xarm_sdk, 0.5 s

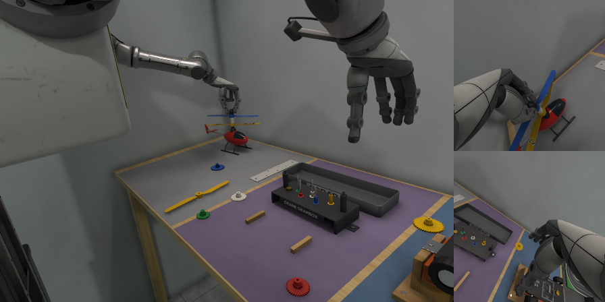R 482 -214 273, 0 0 -100, 100 0 0, 104, tips 9 -10 133, 25 112 135, 7 113 135, -11 113 131. L 676 507 176, 0 0 -100, -99 10 0, 12, tips 16 -35 134, 26 -63 135, 7 -65 135, -11 -43 70. Base. Camera 37 -474 424, 49 80 -34, 83 -55 -12
right.set_servo_cartesian([482.3, -213.7, 273.1, -179.9, 0.1, 90.0])
right.set_gripper_position(850)
right.move_thumb(8.8, -10.0, 133.1)
right.move_index(24.9, 112.2, 134.9)
right.move_middle(6.5, 112.7, 135.3)
right.move_ring(-11.4, 113.1, 131.3)
left.set_servo_cartesian([676.5, 507.4, 176.0, -179.8, -0.1, -95.9])
left.set_gripper_position(101)
left.move_thumb(16.1, -35.5, 133.9)
left.move_index(26.0, -63.3, 135.5)
left.move_middle(6.6, -64.6, 134.5)
left.move_ring(-11.0, -43.2, 69.7)
base.move(0.0, 0.0, 0.0)

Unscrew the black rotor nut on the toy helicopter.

right.set_servo_cartesian([482.2, -213.9, 273.1, -179.9, 0.0, 90.0])
left.set_servo_cartesian([676.4, 506.5, 171.4, -180.3, -0.2, -81.7])
left.set_gripper_position(0)
left.move_thumb(17.4, -52.6, 128.6)
left.move_index(23.9, -53.4, 132.4)
left.move_middle(6.4, -57.6, 132.0)
left.move_ring(-11.0, -44.2, 63.2)
base.move(0.0, 0.2, 0.0)
